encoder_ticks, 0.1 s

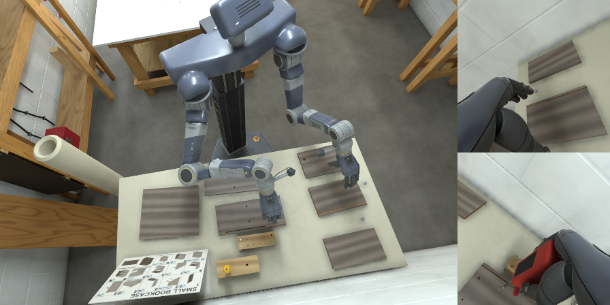R joints 33 59 -71 97 25 -91 63, 560 -141 1020, 3 3 -100, 96 -26 2, 35, tips 14 23 124, 18 73 125, 3 74 125, -13 64 121, -28 68 109. L joints 1 33 -2 95 0 -90 1, 569 190 1000, 0 0 -100, -100 0 0, 96, tips 15 12 123, 21 -106 124, 4 -106 125, -13 -107 122, -28 -104 102. Torso joints 654. Base. Camera 664 -317 2031, -38 12 -91, 47 88 -8
2427,2722,1237,3149,2338,1014,2760,35,14,23,124,18,73,125,3,74,125,-13,64,121,-28,68,109,2055,2420,2027,3124,2050,1022,2063,96,15,12,123,21,-106,124,4,-106,125,-13,-107,122,-28,-104,102,654,0,0,2048

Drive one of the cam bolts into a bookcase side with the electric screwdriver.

2446,2691,1201,3260,2323,962,2790,20,19,73,98,20,40,113,5,54,118,-12,64,121,-27,68,109,2055,2421,2027,3123,2050,1022,2064,96,15,12,123,21,-106,124,4,-106,125,-13,-107,122,-28,-104,102,654,0,0,2048
